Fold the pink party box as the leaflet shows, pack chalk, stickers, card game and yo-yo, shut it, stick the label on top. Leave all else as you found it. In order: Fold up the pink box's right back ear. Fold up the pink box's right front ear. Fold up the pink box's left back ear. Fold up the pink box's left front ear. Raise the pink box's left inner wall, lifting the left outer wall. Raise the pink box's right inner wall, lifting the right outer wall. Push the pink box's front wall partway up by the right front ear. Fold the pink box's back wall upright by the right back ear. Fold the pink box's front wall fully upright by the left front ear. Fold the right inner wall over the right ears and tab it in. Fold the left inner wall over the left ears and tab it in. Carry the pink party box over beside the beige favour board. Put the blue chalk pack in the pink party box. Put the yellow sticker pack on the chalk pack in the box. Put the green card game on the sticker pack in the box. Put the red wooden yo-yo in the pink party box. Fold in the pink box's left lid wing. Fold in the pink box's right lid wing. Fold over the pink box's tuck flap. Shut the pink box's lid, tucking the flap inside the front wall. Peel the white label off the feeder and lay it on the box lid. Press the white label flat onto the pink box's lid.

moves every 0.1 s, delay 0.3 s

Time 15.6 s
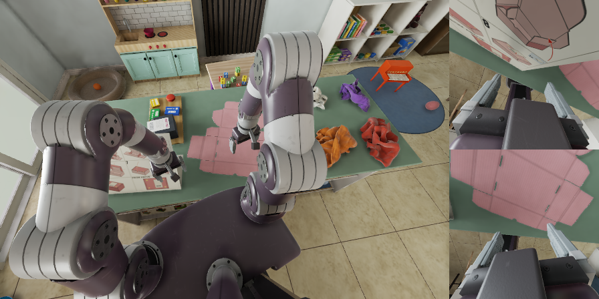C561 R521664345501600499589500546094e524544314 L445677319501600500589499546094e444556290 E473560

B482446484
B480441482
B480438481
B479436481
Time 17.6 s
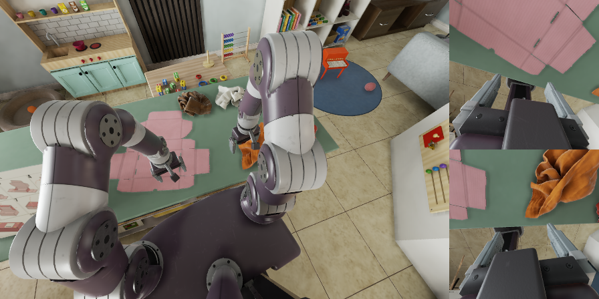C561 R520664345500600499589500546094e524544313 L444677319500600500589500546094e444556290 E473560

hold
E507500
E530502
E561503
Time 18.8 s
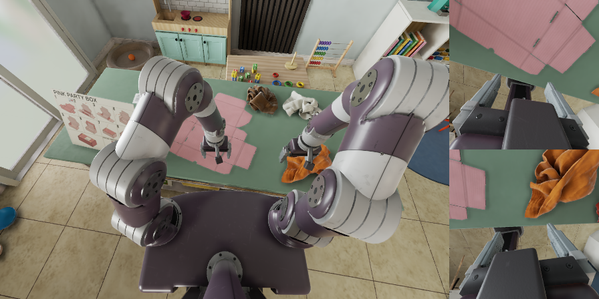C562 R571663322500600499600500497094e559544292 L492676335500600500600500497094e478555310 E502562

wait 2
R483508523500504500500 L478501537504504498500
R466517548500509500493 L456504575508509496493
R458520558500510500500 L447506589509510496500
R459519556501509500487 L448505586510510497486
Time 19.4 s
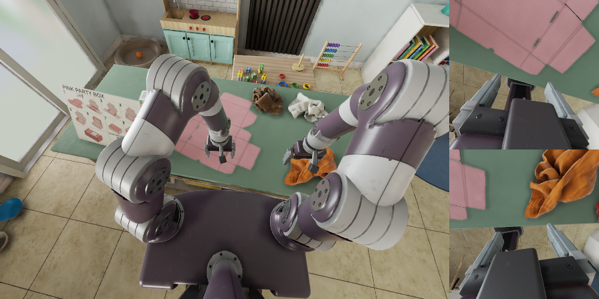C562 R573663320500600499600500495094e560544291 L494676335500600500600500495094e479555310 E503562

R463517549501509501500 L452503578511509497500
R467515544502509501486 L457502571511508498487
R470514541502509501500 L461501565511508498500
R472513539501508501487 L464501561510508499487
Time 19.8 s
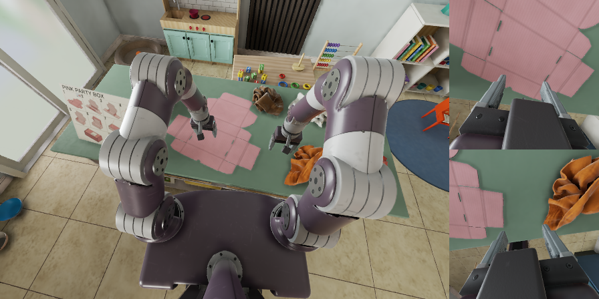C562 R559671342501600498598499482074e554553307 L475679369507599511598495481074e465563324 E503562

R475512534501508501500 L468502554510508499500
R479511530501507501487 L472502547509507499486
R483508524501506500500 L478500538509506499500
R487506519501506500486 L483500530508505499487
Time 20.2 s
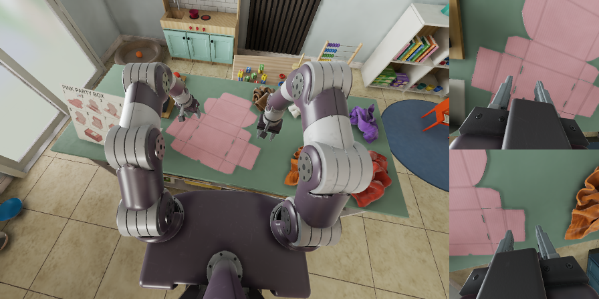C562 R546678360500600499595499469047e546564320 L458680398512597523595495469048e452576335 E503562

R491503513501506501500 L488499520507505500500
R495502507501505501480 L493499512506504500480
R498500503 L497499505504502500500
hold
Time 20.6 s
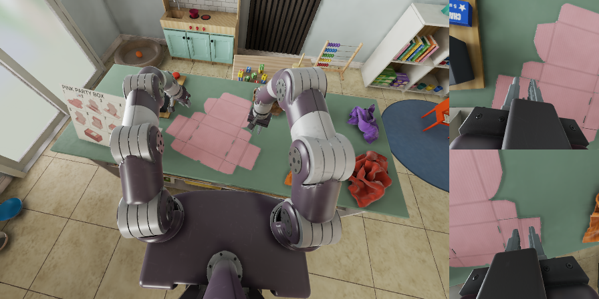C562 R539682371501600499592499460020e542572326 L448681415517593532591497459021e445588339 E503562

hold
hold
hold
hold
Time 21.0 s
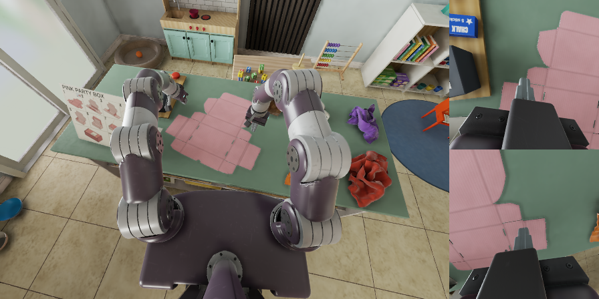C562 R537683374500600500590500456000e541574327 L445682419518591537590500456000e443590340 E503562

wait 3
R501499498 L502498498
hold
L501498498
R500499498
hold
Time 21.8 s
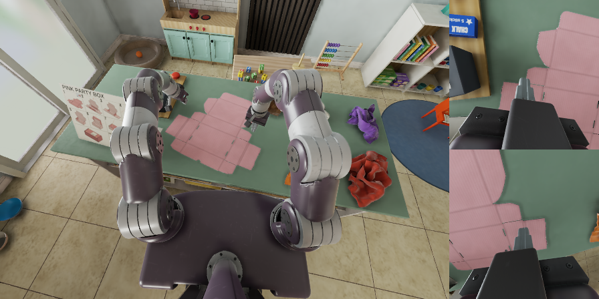C562 R537683374500600500590500456000e541574327 L446681419518591537590500456000e444590340 E503562

R501503499 L500504499
R503527500 L502527500
R504552501 L504551501501501499500
R504554502501500500500 L504554501
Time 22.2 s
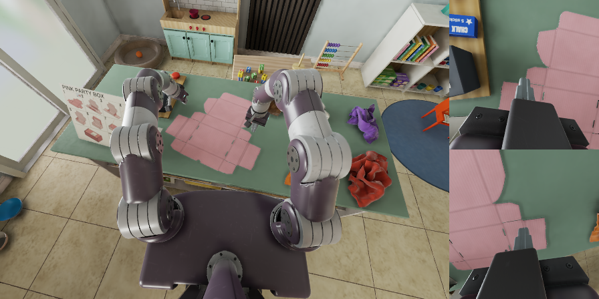C562 R537683373500600500590500456000e541573327 L446681419518591537590500456000e444589340 E503562

R503542501 L502543500
R502526499 L501526499
R501516497 L500515498
R500510498 L500509498
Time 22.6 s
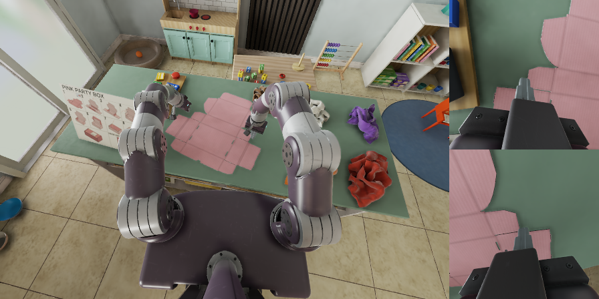C562 R538702373500600499590500456000e541587331 L447701419519591537589499455000e444604342 E503562

R500508499 L500508499
R500506500 L500507498
R499506499 L501505497500500501500
L501502497
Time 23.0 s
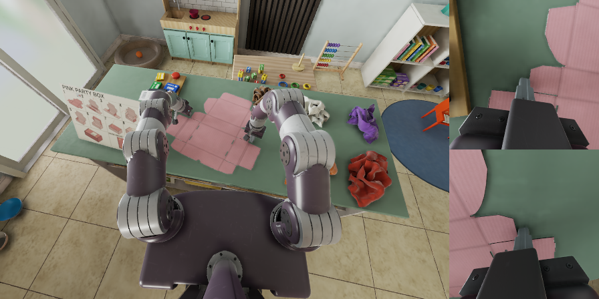C562 R539709374500600500590500456000e541594334 L447708419519591537589499455000e444612343 E503562

R499504498 L501502497499500500500
hold
hold
R496502496 L501502494498500501500
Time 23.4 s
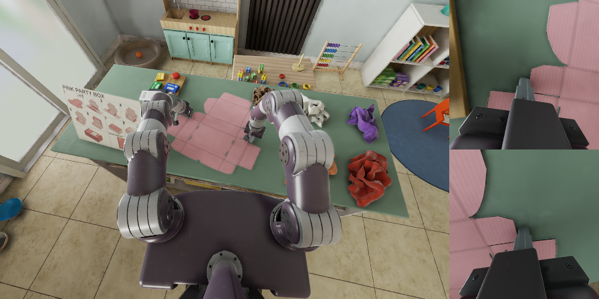C562 R538710374500600500590500456000e541596334 L447709419518591538589501455000e444614343 E503562

R494501494 L501502489496499501500
R497501496500498500500 L501502484494498502500
R503501498500495500500 L501502480492495503500
R511501502500492500500 L501503472488491504500
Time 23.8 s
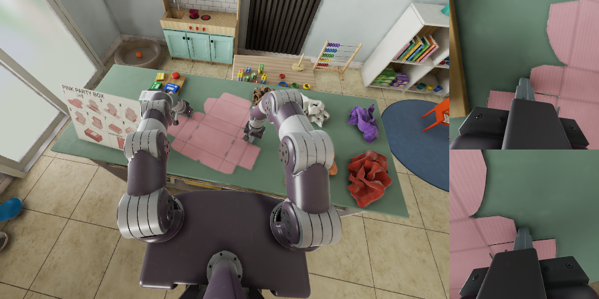C562 R538710373500600500590500456000e541595334 L447709418517592536590501456000e444614343 E503562

R518500505500488500500 L504504463483488506500
R521500508501485500500 L506504456479486506500
R521500508501485501500 L507504453479485506500
R518500508501485500500 L507503453484485504500
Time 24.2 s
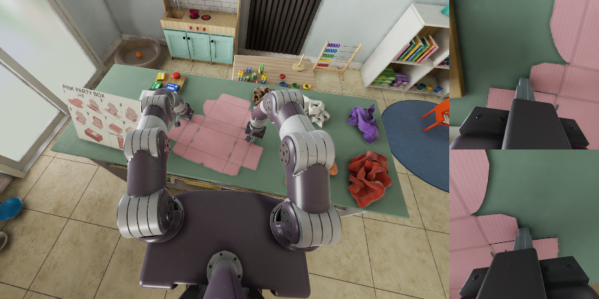C562 R541710374501600500593499464000e542595334 L448710410510596526594500465000e447609343 E503562

R515500506501486499500 L507503456490486501500
R511500505500489500500 L507502465494489500500
R508500505500493500500 L505502475497493500500
R510497509 L501499489498496500500
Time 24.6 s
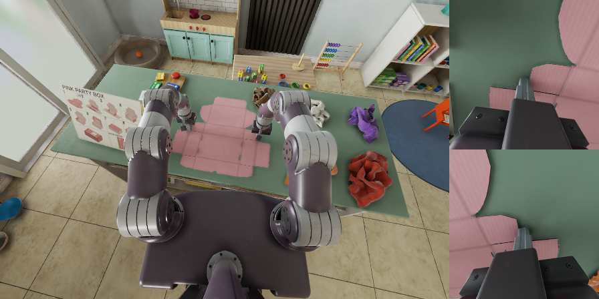C562 R548710377500600500599500486000e547597335 L449710392500600504599501485000e451602343 E503562

R512494514 L498496499
R508494510 L498488502
R503497503 L503482497
R500499499 L516487485
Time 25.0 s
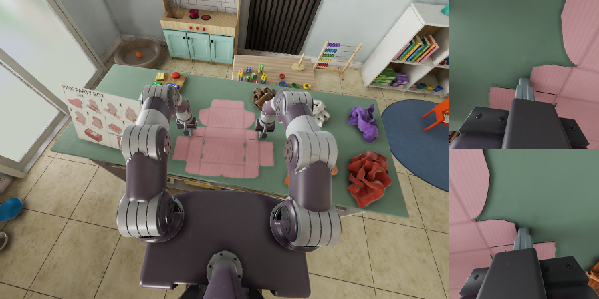C562 R552710381500600500600500494000e550599336 L450710385500600500600500495000e452598342 E503562

L531495472
R500501499 L547499460
R500502499 L558501452
R500502499 L553501456
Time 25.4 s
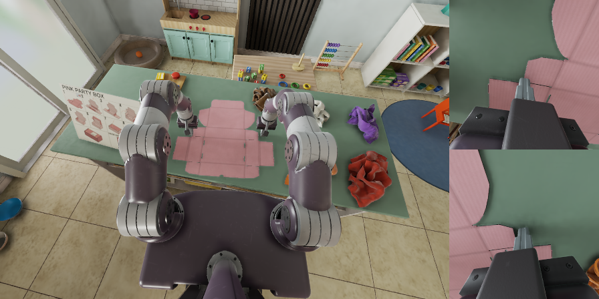C562 R554709383500600500600500494000e551599336 L455706381500600500600500495000e454592340 E503562

R499501499 L539502466500500499500
L520506481
R498500500 L506510493
R497501500 L501510499
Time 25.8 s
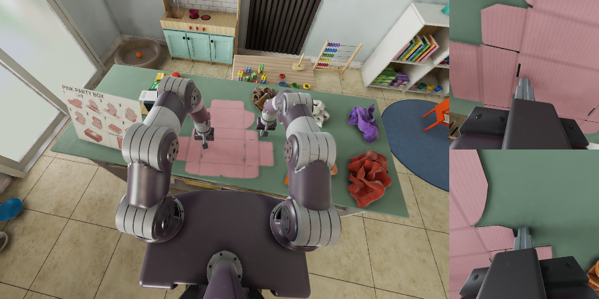C562 R553710383500600500600500494000e550600336 L476706364499600501600501495000e468585335 E503562

R497500499 L500509500
R495500499 L500507500
R493500499 L500509500
R491500501
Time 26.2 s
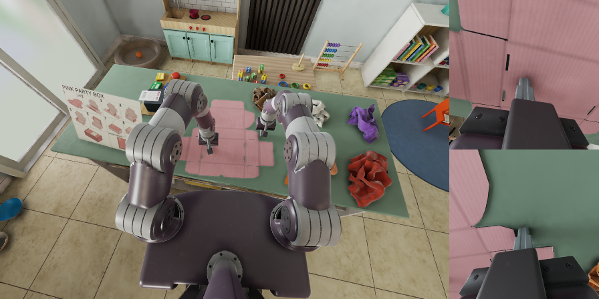C562 R553710383500600500600500494000e550601336 L479710360500600500600500495000e473587334 E503562

R492500501
R495500501
hold
L500509500
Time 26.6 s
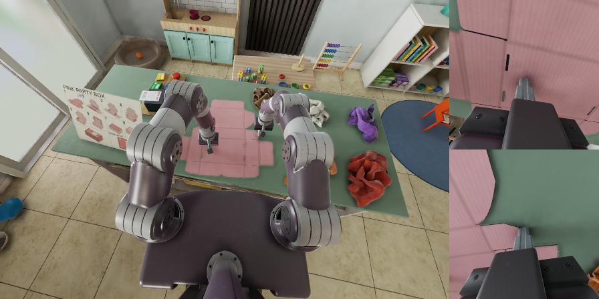C562 R550711384500600500600500494000e549601338 L479710362500600500600500495000e473588335 E503562

L500509500500501499500
hold
hold
R496494496 L500508500
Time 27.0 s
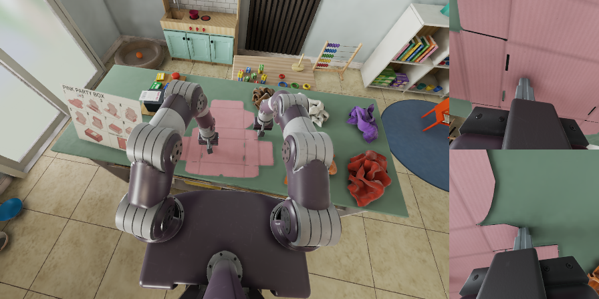C562 R550710384501600500600499494000e548601338 L479710362500600500600500495000e472588335 E503562

R495488493500501501500
R493482493 L500507500
R489478494
R482476496499500501500
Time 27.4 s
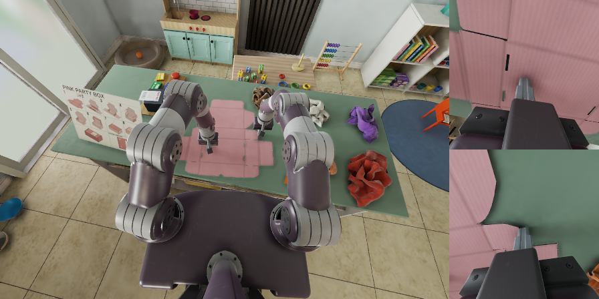C562 R549709383501600501600499494000e548600337 L479710361500600500600500495000e472588335 E503562

R474479497
R464487498
R456495498
R455500502
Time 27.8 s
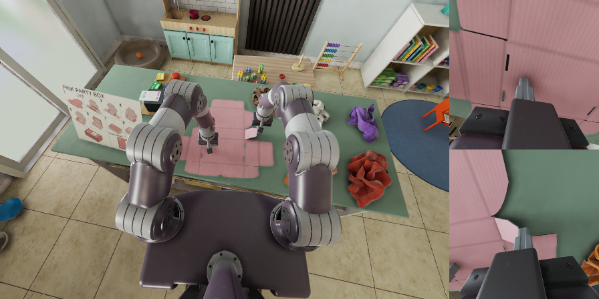C562 R545698383501600502600499493000e546591335 L479710361500600500600500495000e472588335 E503562

R459507501
R465517501
R473525501
R484525501
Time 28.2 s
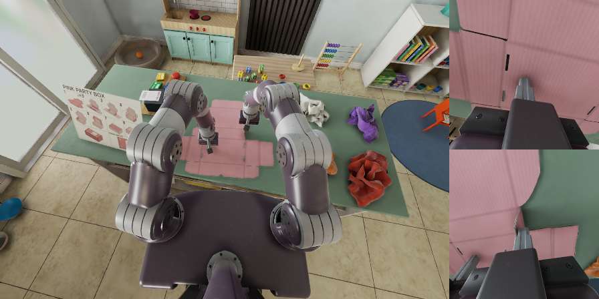C562 R528697383501600500600499493000e537590334 L480710361500600500600500495000e473588335 E503562

R493519501
R499510500
R500502497
R498490486
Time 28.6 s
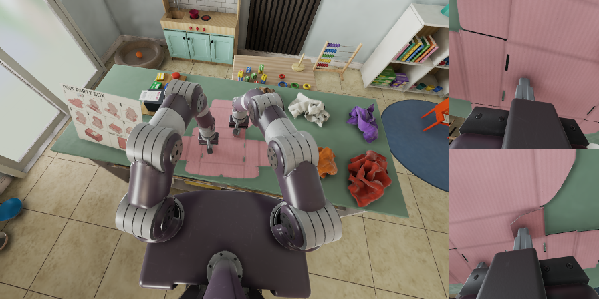C562 R518706384501600500600499493000e529600335 L479710361500600500600500495000e473588335 E503562

R498481473
R513483461
R531492452
R543499443
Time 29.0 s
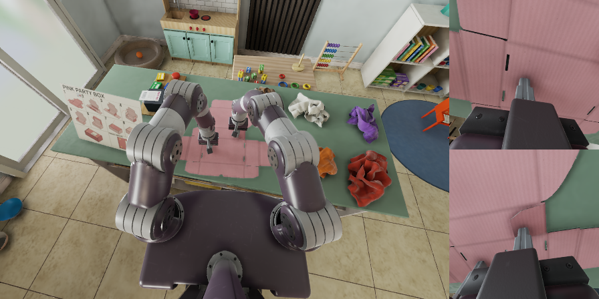C562 R517705380500600501600500493000e529599335 L479710361500600500600500495000e473588335 E503562

R548503436
R550506433
R549507433499500499500
R539508446
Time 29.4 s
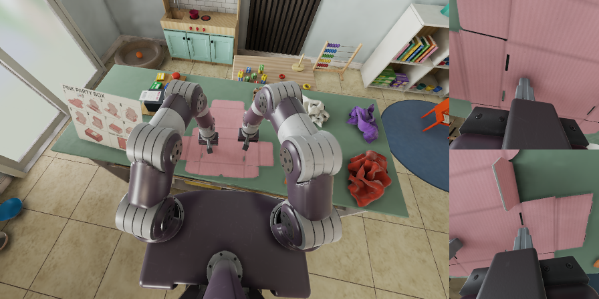C562 R531702358499600501600501493000e534583329 L479710361500600500600500495000e473588335 E503562

R527509462
R514510480
R504511493
R498510500
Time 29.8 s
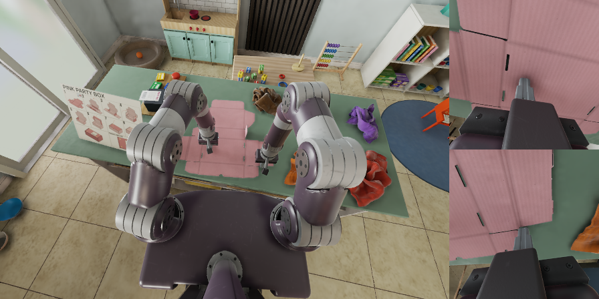C562 R548705333500600501600500493000e546578324 L479710362500600500600500495000e472588336 E503562

R495507501
R493504500
R491502501
R491502501
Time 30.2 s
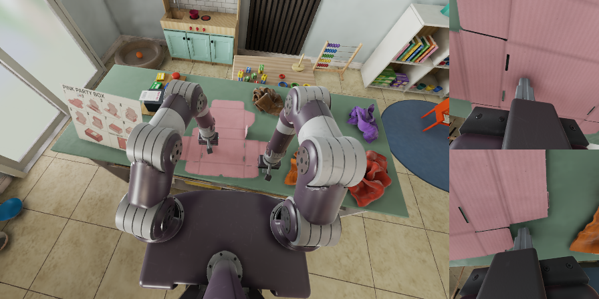C562 R550710330500600500600500493000e549582324 L479710361500600500600500495000e472588335 E503562

R491502501
hold
hold
hold
